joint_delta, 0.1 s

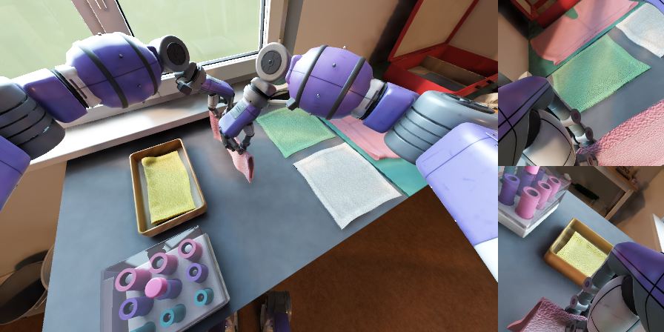R joints 107 22 -78 82 107 -75 -62, 490 30 135, 0 0 -100, -45 89 0, 1, tips 15 29 124, 24 44 124, 6 46 124, -11 43 55. L joints 113 32 -85 71 100 -55 -31, 635 80 135, 0 0 -100, -45 89 0, 0, tips 17 -30 123, 25 -45 124, 6 -43 123, -10 -43 56. Torso joints 345. Base. Head 0 55. Camera 181 0 494, 57 0 -82, 0 -100 0

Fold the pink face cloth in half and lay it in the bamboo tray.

R500501500501500500501499t503528490i495489495m499489493r500500500 L500500499501499500501500t501475491i494510495m499508494r500500500 E499500
